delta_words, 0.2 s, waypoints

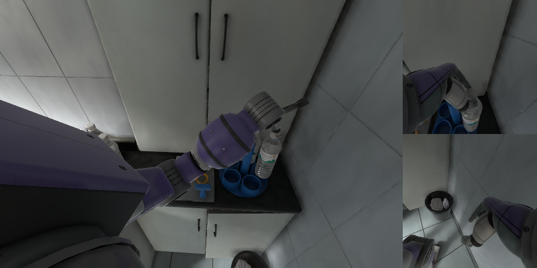R 248 840 -143, -28 96 5, 80 20 57, 25, tips 15 19 125, 15 75 126, 7 44 74, -10 40 66. L 252 351 430, 56 83 5, 9 0 -100, 14, tips 16 -25 124, 15 -64 125, 6 -45 63, -10 -44 55. Base. Head 40 40. Camera 1445, 0 64 76, 100 0 0

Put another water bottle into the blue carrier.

R right 0t500500500i500500500m500500500r500500499 L right 7 away 16 cw 2 close 14t504464485i507536482m500500500r500500500 B500500500
